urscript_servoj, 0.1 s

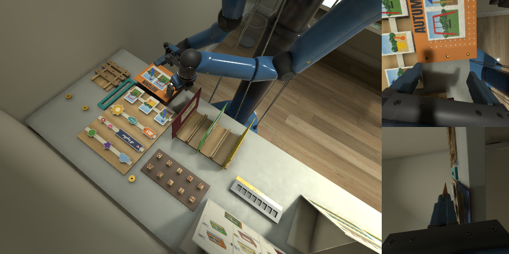R joints 88 -12 56 -86 87 -49, 309 -381 46, 100 -5 1, 1 -5 -100, 1. L joints -49 14 81 12 -85 129, 362 -173 88, -4 -26 -97, -99 16 0, 94. Torso joints 796. Base. Camera 759 201 788, -38 -26 -89, -69 72 8
servoj([1.5331, -0.2096, 0.9796, -1.5028, 1.5199, -0.8552]) # right
rq_move(253) # right
servoj([-0.8493, 0.2402, 1.4073, 0.2034, -1.4802, 2.2592]) # left
rq_move(0) # left
set_torso([0.796])
set_base([0.000, 0.000, 0.0000])

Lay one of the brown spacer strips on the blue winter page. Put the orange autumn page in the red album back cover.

servoj([1.5327, -0.1875, 0.9372, -1.5081, 1.5267, -0.8753]) # right
rq_move(255) # right
set_base([0.000, 0.000, 0.0002])
